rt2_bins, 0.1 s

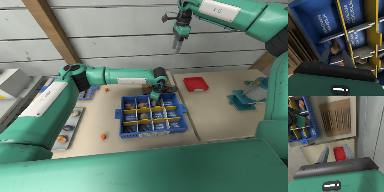R 678 -247 302, 1 0 -100, 100 1 1, 50. L 483 -117 58, 0 0 -100, -87 50 0, 45. Base. Camera 128 -8 580, 61 -6 -79, -9 -100 0

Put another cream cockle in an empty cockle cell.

0 128 128 128 128 128 128 140 127 132 141 128 128 128 151 128 128 128
